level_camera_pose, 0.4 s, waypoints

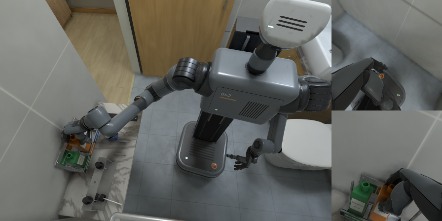R -425 723 246, -27 93 -25, -96 -23 18, 39, tips 17 17 124, 26 73 125, 6 73 124, -15 74 121. L 387 1037 216, -76 64 11, -54 -72 43, 96, tips 17 13 122, 29 -106 123, 6 -107 125, -18 -107 121. Base. Camera 1700, -1 87 48, 100 2 0
R394681311473593475404477518039t500500500i500500500m500500500r500500500 L597759304424564511446428543096t500500500i500500500m500500500r500500500 B500500500

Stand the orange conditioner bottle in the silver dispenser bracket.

R393685311474593475404478517024t502522496i499489497m500493498r500499500 L597759304424564510446428543096
